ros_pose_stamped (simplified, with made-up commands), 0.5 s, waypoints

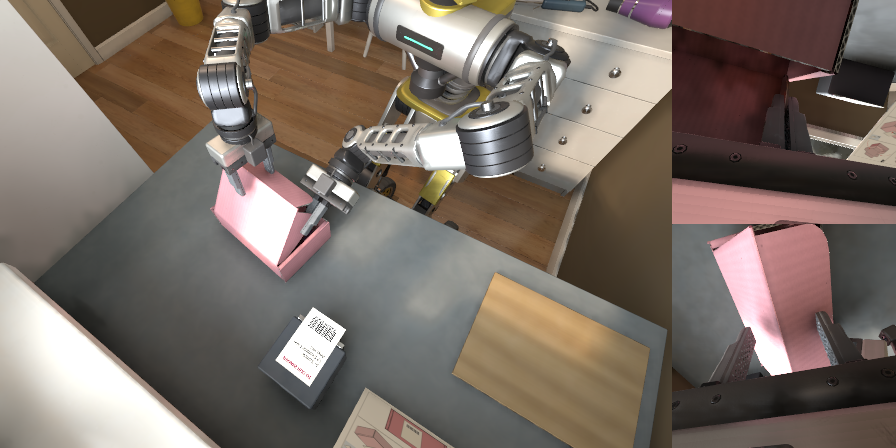R 538 -60 940, 6 0 -100, -100 -5 -6, 66. L 527 61 868, 91 8 -40, -10 99 -4, 2. Base. Camera 695 360 1459, -32 -38 -87, -70 71 -5
right_pose: {position: {x: 0.5378, y: -0.0598, z: 0.9396}, orientation: {x: -0.724, y: 0.689, z: -0.019, w: 0.021}}
right_gripper: {position: 0.0664}
left_pose: {position: {x: 0.5271, y: 0.0608, z: 0.8679}, orientation: {x: -0.051, y: 0.834, z: 0.012, w: 0.549}}
left_gripper: {position: 0.0024}
base: {forward: 0.0000, left: 0.0000, turn_left: 0.000}

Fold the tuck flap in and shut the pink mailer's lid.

right_pose: {position: {x: 0.5531, y: -0.0593, z: 0.9205}, orientation: {x: -0.723, y: 0.690, z: 0.024, w: -0.025}}
right_gripper: {position: 0.0660}
left_pose: {position: {x: 0.5274, y: 0.0609, z: 0.8677}, orientation: {x: -0.053, y: 0.836, z: 0.011, w: 0.546}}
left_gripper: {position: 0.0001}
